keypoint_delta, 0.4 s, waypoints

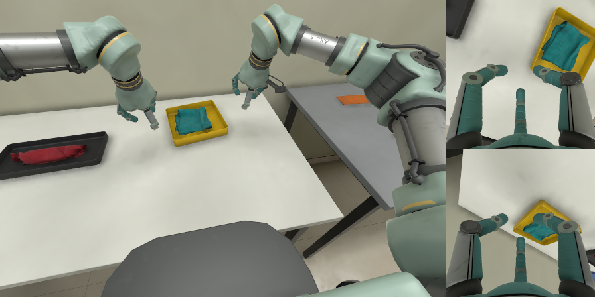R 79 330 559, -13 93 35, -93 1 -37, 50, tips 0 -33 147, 29 17 147, -28 17 146. L -232 329 445, -13 93 35, 32 -30 90, 50, tips 0 33 147, 29 -17 146, -28 -17 146. Base. Head -11 46. Camera 500, 0 72 69, 100 0 0

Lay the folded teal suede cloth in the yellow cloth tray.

done
